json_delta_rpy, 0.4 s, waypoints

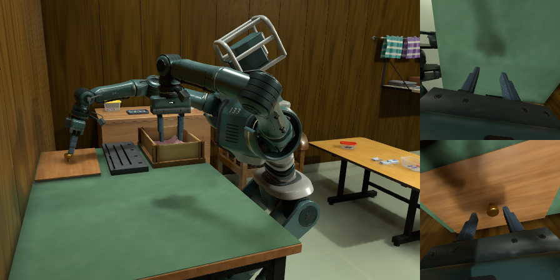R 680 -234 65, 30 0 -95, -3 100 -1, 56. L 379 181 195, 0 0 -100, 100 0 0, 46. Base. Camera 603 1159 458, -32 -91 -26, -94 33 2

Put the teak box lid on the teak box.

{"right": {"position": {"x": 8.8, "y": 4.0, "z": -11.7}, "rotation": {"roll": 0.3, "pitch": -0.4, "yaw": 0.0}, "grip": 0.45}, "base": {"forward": -0.2, "left": -0.1, "turn_left": 0.0}}
